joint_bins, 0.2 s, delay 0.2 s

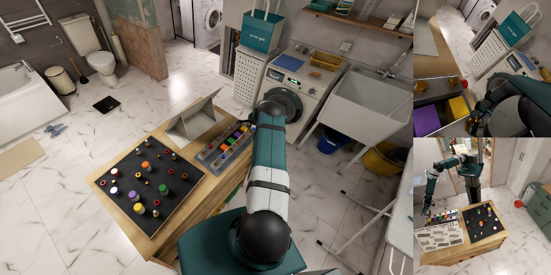R joints 31 78 63 2 0, 671 -351 112, -1 0 -100, 86 -52 -1, 6, tips 15 37 124, 24 56 126, 7 59 125. Torso joints 936. Base. Head -18 52. Camera 12 149 1001, 59 -19 -79, -31 -95 0

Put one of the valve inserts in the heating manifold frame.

128 129 125 129 128 0 128 128 128 128 128 128 128 128 128 128 128 128 128 128 128
